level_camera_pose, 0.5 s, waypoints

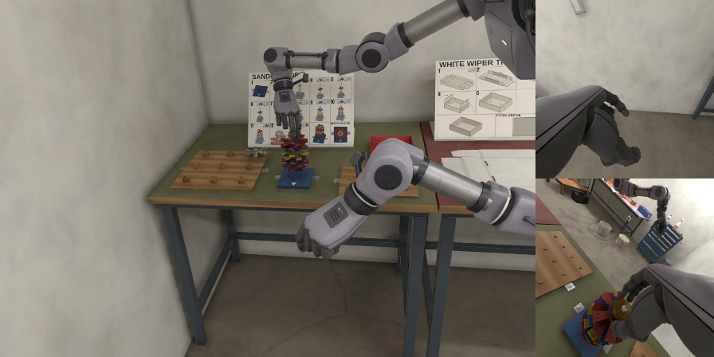R 31 544 1311, 0 100 0, 11 0 -99, 42, tips 15 18 124, 23 75 125, 5 76 125, -11 40 66, -27 38 60. L 54 534 694, -6 93 35, 95 -6 32, 36, tips 15 -11 124, 24 -82 126, 5 -43 74, -11 -40 66, -27 -38 59. Base. Camera 1494, -5 47 88, 100 10 0
R508636578500600500511500401042t500500500i500500500m500500500r500500500l500500500 L514633424494593535595494532036t500500500i500500500m500500500r500500500l500500500 B500500500

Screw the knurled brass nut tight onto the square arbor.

R508636578500600500508500400025t500510500i499491500m500490500r500501499l500500499 L514633424494593536595494532036t500501500m500499499
